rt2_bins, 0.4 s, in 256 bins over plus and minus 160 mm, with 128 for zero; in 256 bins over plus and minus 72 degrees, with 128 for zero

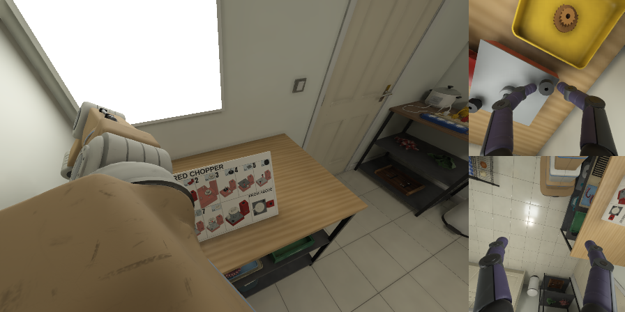R 409 -137 559, 0 0 -100, 0 100 0, 126, tips 0 -74 146, 0 74 147. L -134 666 59, 0 0 -100, -95 -31 0, 34, tips 0 25 146, 0 -25 146. Base. Head 57 40. Camera 58 76 720, 41 64 -65, 84 -54 0

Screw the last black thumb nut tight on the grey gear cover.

0 128 128 128 128 128 128 0 128 128 128 128 128 128 128 128 128 128 128 196 187 128 128 128 128 128 128 128 128 128 128 128
